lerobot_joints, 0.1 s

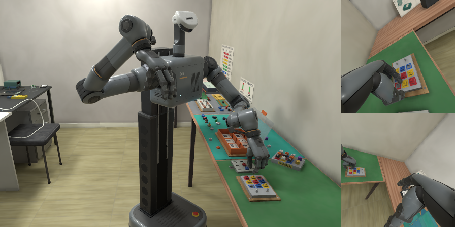R joints -30 76 76 128 98 -98 20, 354 -459 434, 0 0 -100, 100 0 0, 96, tips 17 -13 122, 29 106 123, 6 107 125, -18 107 121. L joints 46 17 -59 92 25 -77 47, 562 -83 61, -8 7 -99, -91 41 10, 8, tips 17 -29 123, 25 -64 125, 6 -43 74, -13 -40 67. Torso joints 681. Base. Camera 918 -1036 644, -62 71 -34, 74 67 2
{"right_j1.pos": -30.1, "right_j2.pos": 76.2, "right_j3.pos": 76.0, "right_j4.pos": 127.5, "right_j5.pos": 97.8, "right_j6.pos": -98.3, "right_j7.pos": 20.1, "right_grip.pos": 100, "right_thumb_x.pos": 16.8, "right_thumb_y.pos": -12.7, "right_thumb_z.pos": 121.9, "right_index_x.pos": 29.1, "right_index_y.pos": 106.0, "right_index_z.pos": 123.5, "right_middle_x.pos": 5.6, "right_middle_y.pos": 107.0, "right_middle_z.pos": 124.6, "right_ring_x.pos": -18.0, "right_ring_y.pos": 106.8, "right_ring_z.pos": 121.1, "left_j1.pos": 45.8, "left_j2.pos": 17.4, "left_j3.pos": -59.1, "left_j4.pos": 92.3, "left_j5.pos": 24.7, "left_j6.pos": -76.5, "left_j7.pos": 47.1, "left_grip.pos": 9, "left_thumb_x.pos": 16.8, "left_thumb_y.pos": -28.9, "left_thumb_z.pos": 123.4, "left_index_x.pos": 25.0, "left_index_y.pos": -64.1, "left_index_z.pos": 125.4, "left_middle_x.pos": 5.6, "left_middle_y.pos": -43.4, "left_middle_z.pos": 74.3, "left_ring_x.pos": -13.1, "left_ring_y.pos": -40.4, "left_ring_z.pos": 66.7, "t1.pos": 681.4, "forward.pos": 0.0, "left.pos": 0.0, "turn_left.pos": 0.0}

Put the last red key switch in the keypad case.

{"right_j1.pos": -30.2, "right_j2.pos": 76.1, "right_j3.pos": 76.1, "right_j4.pos": 127.6, "right_j5.pos": 97.8, "right_j6.pos": -98.4, "right_j7.pos": 20.1, "right_grip.pos": 100, "right_thumb_x.pos": 16.8, "right_thumb_y.pos": -12.7, "right_thumb_z.pos": 121.9, "right_index_x.pos": 29.1, "right_index_y.pos": 105.9, "right_index_z.pos": 123.5, "right_middle_x.pos": 5.6, "right_middle_y.pos": 107.0, "right_middle_z.pos": 124.6, "right_ring_x.pos": -18.0, "right_ring_y.pos": 106.8, "right_ring_z.pos": 121.1, "left_j1.pos": 45.3, "left_j2.pos": 18.0, "left_j3.pos": -59.0, "left_j4.pos": 93.5, "left_j5.pos": 24.5, "left_j6.pos": -76.9, "left_j7.pos": 47.2, "left_grip.pos": 8, "left_thumb_x.pos": 16.7, "left_thumb_y.pos": -29.1, "left_thumb_z.pos": 123.4, "left_index_x.pos": 25.4, "left_index_y.pos": -64.4, "left_index_z.pos": 125.3, "left_middle_x.pos": 5.6, "left_middle_y.pos": -43.4, "left_middle_z.pos": 74.4, "left_ring_x.pos": -13.1, "left_ring_y.pos": -40.4, "left_ring_z.pos": 66.8, "t1.pos": 681.4, "forward.pos": 0.1, "left.pos": 0.0, "turn_left.pos": 0.0}
